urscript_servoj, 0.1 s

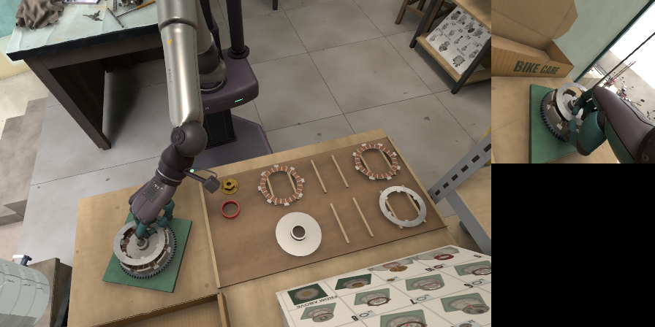R joints 15 27 3 90 -67 40 92, 621 -239 57, 16 -25 -95, 50 -81 30, 3, tips 18 33 106, 19 58 108, 6 44 67, -10 42 59, -21 40 54. Torso joints 475. Camera 911 -68 689, -53 11 -84, 29 95 -6
servoj([0.2552, 0.4707, 0.0458, 1.5773, -1.1770, 0.7027, 1.5980])
rq_move(248)
set_thumb([0.018, 0.033, 0.106])
set_index([0.019, 0.058, 0.108])
set_middle([0.006, 0.044, 0.067])
set_ring([-0.010, 0.042, 0.059])
set_little([-0.021, 0.040, 0.054])
set_torso([0.475])

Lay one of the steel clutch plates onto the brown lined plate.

servoj([0.2487, 0.4778, 0.0390, 1.5853, -1.1919, 0.6953, 1.6199])
rq_move(255)
set_thumb([0.017, 0.035, 0.105])
set_index([0.019, 0.054, 0.105])
set_middle([0.007, 0.044, 0.067])
set_ring([-0.010, 0.041, 0.060])
